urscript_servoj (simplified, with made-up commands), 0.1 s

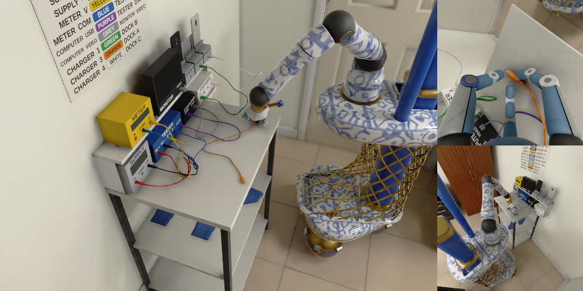R joints -51 47 -27 101 -17 52 -35, 481 98 846, 6 -59 -81, 26 79 -56, 27, tips 0 -21 146, 19 11 147, -19 11 146. Torso joints 515. Base. Camera 467 1266 1749, 11 -73 -67, -99 -11 -4
servoj([-0.8979, 0.8259, -0.4769, 1.7677, -0.2894, 0.9000, -0.6042])
rq_move(207)
set_thumb([0.000, -0.021, 0.146])
set_index([0.019, 0.011, 0.147])
set_middle([-0.019, 0.011, 0.146])
set_torso([0.515])
set_base([0.000, 0.000, 0.0000])

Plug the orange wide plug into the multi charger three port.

servoj([-0.9011, 0.8180, -0.4774, 1.7669, -0.2901, 0.9091, -0.6049])
set_middle([-0.019, 0.010, 0.146])
